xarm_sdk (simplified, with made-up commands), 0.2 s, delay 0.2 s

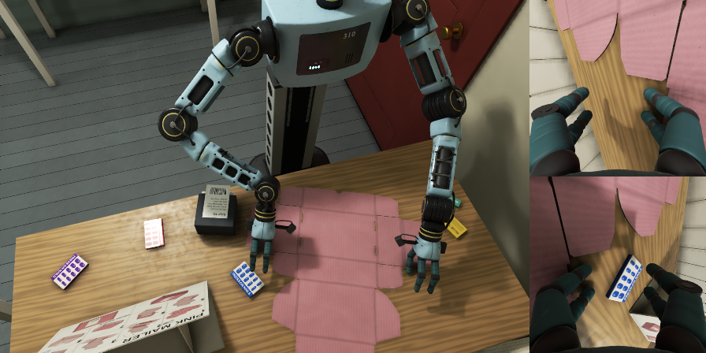R 513 -314 41, 61 -27 -74, 68 -29 67, 71, tips 18 -42 131, 19 46 131, -19 46 132, -19 -42 131. L 692 112 41, 61 -26 -75, -69 29 -66, 72, tips 18 42 131, 19 -46 131, -19 -45 131, -19 42 131. Base. Camera 854 -403 1140, -48 14 -87, 27 96 0
right.set_servo_cartesian([513.4, -314.4, 41.1, 138.0, 0.2, 66.8])
right.set_gripper_position(542)
right.move_thumb(18.4, -41.8, 131.0)
right.move_index(18.6, 45.6, 131.5)
right.move_middle(-18.6, 45.9, 131.5)
right.move_ring(-18.6, -42.0, 130.9)
left.set_servo_cartesian([692.1, 112.4, 41.1, -138.4, 0.2, -112.9])
left.set_gripper_position(545)
left.move_thumb(18.4, 41.9, 131.2)
left.move_index(18.6, -45.9, 130.8)
left.move_middle(-18.6, -45.2, 131.0)
left.move_ring(-18.6, 42.2, 131.0)
base.move(0.0, 0.0, 0.0)

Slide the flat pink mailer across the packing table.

right.set_servo_cartesian([498.3, -296.5, 37.8, 137.8, 0.1, 68.7])
right.set_gripper_position(629)
right.move_thumb(18.8, -53.6, 130.3)
right.move_index(18.6, 46.2, 131.5)
right.move_middle(-18.6, 46.1, 131.5)
right.move_ring(-18.6, -52.7, 129.9)
left.set_servo_cartesian([660.4, 123.1, 36.9, -138.2, 0.2, -111.2])
left.set_gripper_position(629)
left.move_thumb(18.4, 52.2, 130.5)
left.move_index(18.6, -45.4, 131.2)
left.move_middle(-18.6, -45.1, 131.3)
left.move_ring(-18.6, 52.9, 130.0)
base.move(0.0, -0.1, 0.0)
